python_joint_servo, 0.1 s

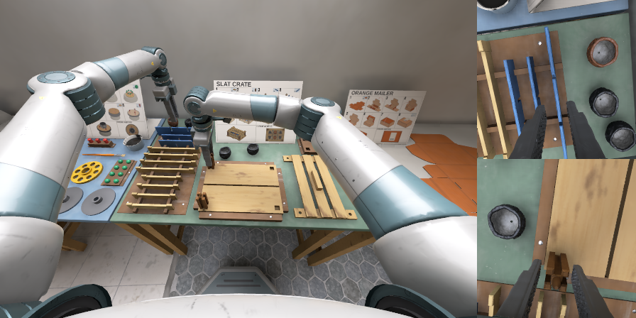R joints 83 0 -87 83 -97 92 -5, 577 122 79, 0 0 -100, -100 3 0, 44. L joints 94 24 -101 42 -81 87 -74, 810 317 123, 0 0 -100, 100 -3 0, 30. Torso joints 686. Base. Head 0 49. Camera 135 2 584, 66 0 -75, 0 -100 0
right.servo_j([1.456, 0.006, -1.512, 1.456, -1.699, 1.612, -0.094])
right.gripper.move(0.044)
left.servo_j([1.644, 0.421, -1.759, 0.736, -1.411, 1.510, -1.295])
left.gripper.move(0.030)
torso.move(0.686)
base.move(0.000, 0.000, 0.000)
head.move(0.000, 0.850)

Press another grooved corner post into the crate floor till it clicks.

right.servo_j([1.472, 0.005, -1.502, 1.458, -1.684, 1.626, -0.092])
base.move(0.000, 0.000, -0.001)
